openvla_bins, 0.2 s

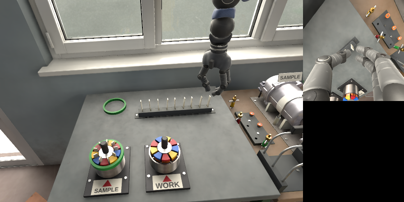R 264 -53 774, 9 77 63, 75 37 -55, 13, tips 0 -19 177, 15 17 178, -15 17 178. Base. Camera 593, -4 -77 -63

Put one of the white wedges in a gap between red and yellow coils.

127 131 130 128 128 128 22 128 128 128 128 128 128 128 128 128 128 128 128
